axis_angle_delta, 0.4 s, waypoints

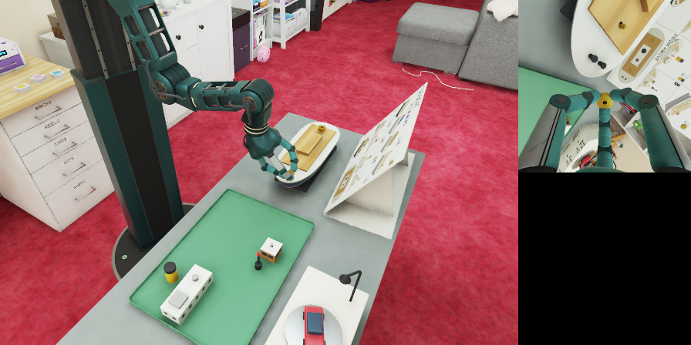R 497 177 904, 49 36 -79, 72 35 61, 19, tips 0 -17 152, 16 9 152, -16 9 152. Base. Camera 963 -355 1516, -56 51 -66, 67 74 1

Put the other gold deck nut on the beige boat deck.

position: -2.2 5.3 -0.3; rotation: -0.45 0.02 0.89 33.7; gripper: 0.5; thumb: 0.0 1.0 -0.4; index: -1.3 -0.4 -0.6; middle: 1.5 -0.7 -0.7
base: 0.0 0.0 0.0
